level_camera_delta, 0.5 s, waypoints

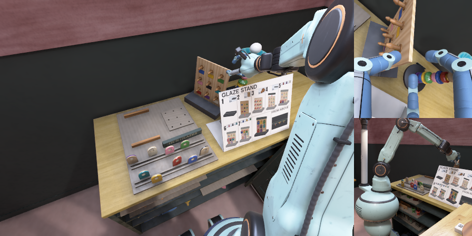R 267 391 651, -31 58 75, 85 -19 49, 44, tips 0 -30 147, 26 15 147, -26 15 147. Base. Camera 697, 0 75 66, 100 0 0

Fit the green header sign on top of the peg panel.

R371544453484440476499t500500500i500500500m500500500 B500500500
